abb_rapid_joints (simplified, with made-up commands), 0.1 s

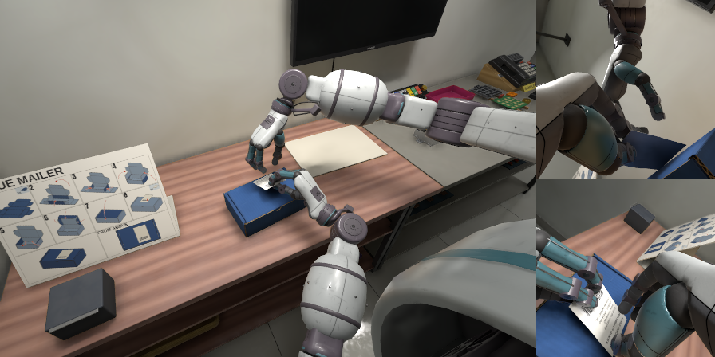R joints 88 21 -65 82 91 -75 -49, 730 81 147, 0 0 -100, -19 98 0, 30, tips 22 33 153, 30 83 154, 6 83 154. L joints 28 13 -43 111 91 70 -108, 658 85 125, 79 49 -36, -39 -6 -92, 0, tips 22 -49 153, 30 -65 155, 6 -65 154. Torso joints 464. Base. Camera 138 332 697, 67 -28 -69, -42 -91 -4
T_ROB_R: MoveAbsJ [88.5,21.4,-65.0,81.7,91.1,-75.3,-49.4], v10, fine, tool0;
T_ROB_R: g_MoveTo 29.9;
T_ROB_R: Set_thumb [21.6,32.7,152.9];
T_ROB_R: Set_index [29.9,83.1,154.4];
T_ROB_R: Set_middle [5.9,82.9,154.3];
T_ROB_L: MoveAbsJ [28.0,13.1,-42.6,111.0,90.9,69.5,-108.3], v10, fine, tool0;
T_ROB_L: g_MoveTo 0.0;
T_ROB_L: Set_thumb [21.6,-48.6,152.8];
T_ROB_L: Set_index [30.1,-65.2,154.7];
T_ROB_L: Set_middle [6.2,-65.0,154.5];
Set_torso [464.2];
Set_base [0.0,0.0,0.0];

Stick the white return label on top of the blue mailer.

T_ROB_R: MoveAbsJ [87.4,20.4,-65.5,81.0,90.0,-74.1,-49.8], v150, fine, tool0;
T_ROB_R: Set_thumb [21.8,32.7,152.9];
T_ROB_R: Set_index [29.8,83.2,154.3];
T_ROB_R: Set_middle [5.9,82.8,154.3];
T_ROB_L: MoveAbsJ [26.9,12.5,-42.0,112.0,94.1,69.2,-111.7], v60, fine, tool0;
T_ROB_L: Set_thumb [21.7,-56.0,150.6];
T_ROB_L: Set_index [29.7,-59.3,152.5];
T_ROB_L: Set_middle [6.5,-61.2,152.6];
